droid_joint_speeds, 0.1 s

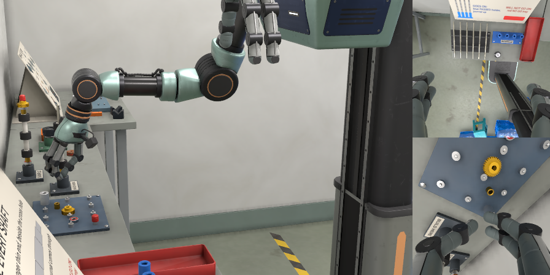R joints 9 19 84 13 -75 -40, 537 -385 939, 31 -10 -94, 75 64 18, 8, tips 0 -13 143, 12 11 145, -12 13 145. L joints 13 121 139 -59 76 -48, 315 327 1339, 0 0 -100, 0 -100 0, 126, tips 0 75 145, 12 -74 147, -12 -74 147. Torso joints 916. Base. Camera 574 1058 1436, -26 -92 -28, -96 27 0

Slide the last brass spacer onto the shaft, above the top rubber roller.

[0.34, -0.23, -0.57, -0.12, -0.08, -0.09, 1.00, 0.000, 0.039, -0.022, 0.000, -0.036, -0.018, 0.000, -0.034, -0.018, 0.02, -0.02, 0.01, -0.01, 0.02, 0.01, 0.00, 0.000, 0.000, 0.000, 0.000, 0.000, 0.000, 0.000, 0.000, 0.000, 0.000, 0.000, 0.000, 0.00]
